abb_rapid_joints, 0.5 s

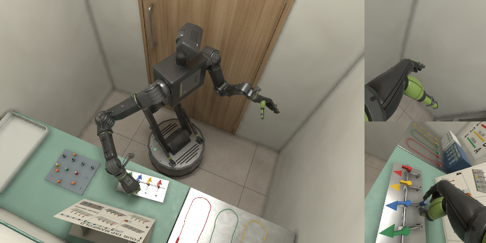R joints -48 56 58 97 86 -65 -30, 292 -589 63, -1 1 -100, 99 10 -1, 14, tips 15 27 124, 16 67 125, 6 44 73, -10 40 66, -22 39 60. L joints 15 13 -3 130 -13 -87 98, 521 278 184, 82 -30 -49, -29 -95 9, 96, tips 15 12 123, 21 -106 124, 4 -106 125, -13 -107 122, -28 -104 102. Torso joints 469. Base. Camera 757 -723 1542, -35 36 -86, 68 73 3
T_ROB_R: MoveAbsJ [-47.9,56.4,57.8,97.5,86.3,-65.2,-29.7], vmax, fine, tool0;
T_ROB_R: g_MoveTo 14.1;
T_ROB_R: Set_thumb [14.9,26.6,124.3];
T_ROB_R: Set_index [15.6,67.2,125.1];
T_ROB_R: Set_middle [6.2,44.2,73.4];
T_ROB_R: Set_ring [-9.9,40.5,65.5];
T_ROB_R: Set_little [-21.6,39.3,59.5];
T_ROB_L: MoveAbsJ [15.2,12.6,-2.7,130.3,-12.6,-86.9,97.8], vmax, fine, tool0;
T_ROB_L: g_MoveTo 96.0;
T_ROB_L: Set_thumb [15.0,12.0,123.1];
T_ROB_L: Set_index [21.1,-105.7,124.2];
T_ROB_L: Set_middle [4.0,-106.2,125.3];
T_ROB_L: Set_ring [-12.6,-106.9,121.5];
T_ROB_L: Set_little [-28.2,-104.4,102.2];
Set_torso [469.1];
Set_base [0.0,0.0,0.0];

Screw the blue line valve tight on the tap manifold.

T_ROB_R: MoveAbsJ [-40.4,65.3,50.1,80.5,105.1,-80.1,-69.9], vmax, fine, tool0;
T_ROB_R: g_MoveTo 13.5;
T_ROB_R: Set_thumb [15.2,26.1,124.3];
T_ROB_R: Set_index [15.5,66.9,125.1];
T_ROB_R: Set_middle [6.2,43.2,74.0];
T_ROB_R: Set_ring [-10.0,40.5,65.2];
T_ROB_R: Set_little [-20.8,38.8,59.7];
T_ROB_L: MoveAbsJ [15.1,12.6,-2.6,130.3,-12.6,-86.9,97.8], vmax, fine, tool0;
